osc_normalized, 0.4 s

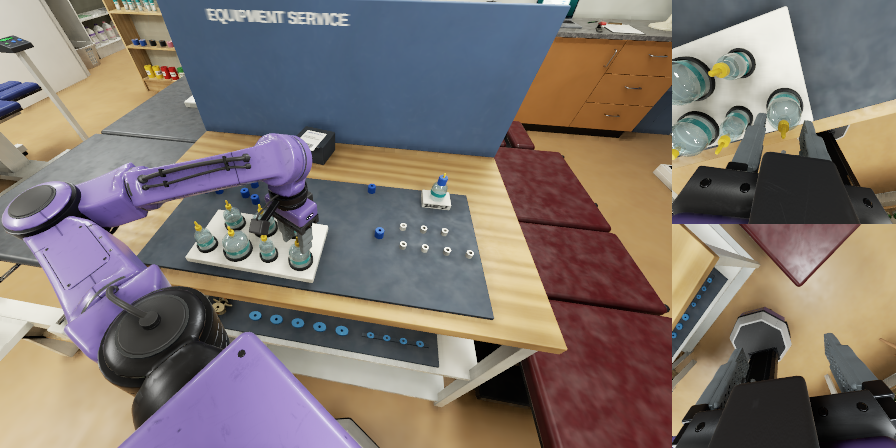R 401 -300 212, 0 0 -100, -8 -100 0, 94. L 335 358 109, 0 0 -100, 4 -100 0, 42. Base. Head 41 48. Camera 110 52 569, 51 44 -74, 65 -76 0

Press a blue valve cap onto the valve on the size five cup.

[0.000, 0.000, 0.000, 0.000, 0.000, 0.000, -1.00, 0.034, 0.135, 0.262, 0.000, -0.002, 0.117, 0.10, 0.000, 0.000, 0.000, 0.000, 0.000]
